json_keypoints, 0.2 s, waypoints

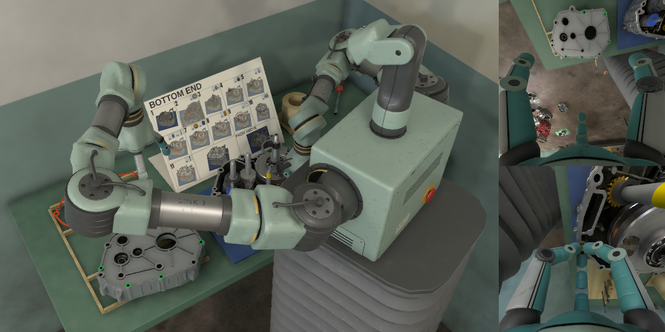R 291 -136 143, 0 0 -100, 67 -74 0, 4, tips 0 -10 146, 9 6 146, -9 5 146. L 465 260 402, 0 0 -100, 0 -100 0, 142, tips 0 82 147, 71 -41 147, -71 -41 147. Base. Camera -295 785 1295, 46 -54 -70, -76 -65 0
{"right": {"points": [290.4, -135.8, 262.8, 282.5, -127.2, 142.8, 298.7, -145.1, 142.8], "thumb": [0.0, -9.8, 145.8], "index": [9.0, 5.5, 145.7], "middle": [-8.7, 4.9, 146.2]}, "left": {"points": [465.1, 260.5, 521.8, 465.4, 179.3, 401.8, 465.4, 341.4, 401.7], "thumb": [0.0, 82.0, 146.6], "index": [71.1, -41.0, 146.5], "middle": [-71.1, -41.0, 146.5]}, "base": [0.0, 0.0, 0.000]}

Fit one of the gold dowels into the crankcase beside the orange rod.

{"right": {"points": [289.9, -136.4, 261.3, 285.3, -127.4, 141.3, 295.6, -144.5, 141.3], "thumb": [0.0, -0.3, 140.8], "index": [-4.6, -0.9, 137.2], "middle": [5.3, -1.3, 138.1]}, "left": {"points": [465.0, 260.6, 521.7, 465.4, 179.5, 401.8, 465.3, 341.6, 401.7]}, "base": [0.1, 0.1, 0.000]}
